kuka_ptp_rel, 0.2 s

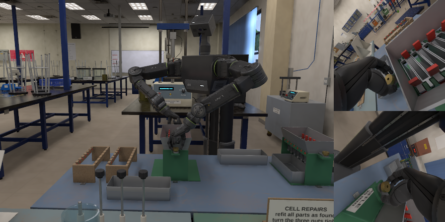R joints 82 34 -122 120 104 -34 -93, 278 -18 184, 16 31 -94, -88 47 0, 29, tips 13 21 104, 22 64 106, 6 61 106, -8 34 55, -18 33 50. L joints 85 64 -120 103 62 -21 23, 498 263 183, 1 0 -100, -83 56 0, 28, tips 12 -21 104, 20 -61 106, 5 -63 107, -8 -34 55, -18 -33 50. Torso joints 912. Base. Camera 1282 1168 562, -61 -77 -17, -78 62 1

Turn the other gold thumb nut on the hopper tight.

R: PTP_REL {A1 0.93, A2 -0.76, A3 -3.30, A4 2.91, A5 -4.55, A6 3.57, A7 4.69}
R: GRIP(24.1)
R: SET_thumb({thumb_x -1.1, thumb_y -1.3, thumb_z 0.1})
L: PTP_REL {A1 1.18, A2 -3.10, A3 -0.92, A4 -3.90, A5 4.57, A6 0.96, A7 -2.86}
L: GRIP(23.6)
